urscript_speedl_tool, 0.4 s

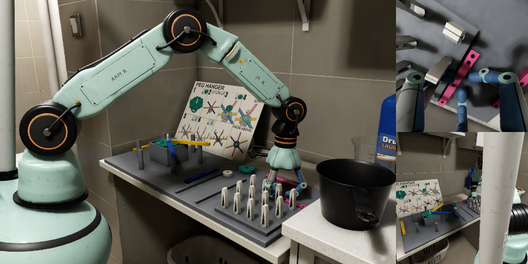R 225 451 875, -6 100 -5, 74 7 66, 27, tips 0 -22 133, 19 11 133, -18 11 132. Base. Camera 479, -1 28 96, 100 2 0

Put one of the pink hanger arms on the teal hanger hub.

speedl(in_tool([-0.001, 0.013, 0.011, 0.00, 0.00, 0.00]), a=5)
rq_move(205)
set_thumb([0.000, 0.000, 0.000])
set_index([0.000, 0.000, 0.000])
set_middle([0.000, 0.000, 0.000])
set_base([0.000, 0.000, 0.000])
